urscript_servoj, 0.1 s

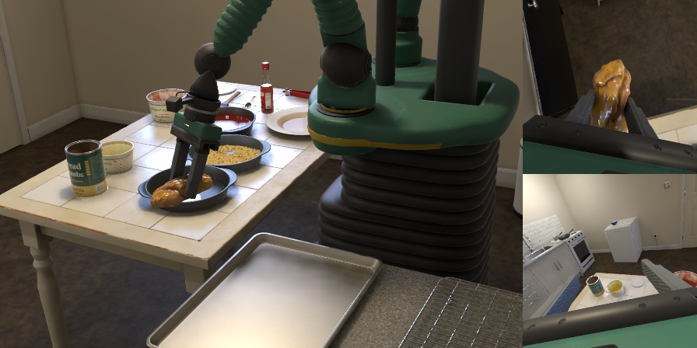R joints 11 -11 -17 142 100 53 54, 487 -190 511, 85 46 -24, 46 -89 -8, 110. L joints 91 18 35 127 146 -20 35, 276 566 262, 17 31 -94, 89 -45 2, 50. Torso joints 691. Camera -459 1611 876, 42 -80 -42, -89 -45 -5
servoj([0.1926, -0.2001, -0.2957, 2.4768, 1.7409, 0.9293, 0.9359]) # right
rq_move(0) # right
servoj([1.5891, 0.3173, 0.6128, 2.2203, 2.5469, -0.3450, 0.6084]) # left
rq_move(138) # left
set_torso([0.691])

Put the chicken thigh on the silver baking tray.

servoj([1.6882, 0.3302, 0.5817, 2.1948, 2.5667, -0.3512, 0.5602]) # left
rq_move(147) # left
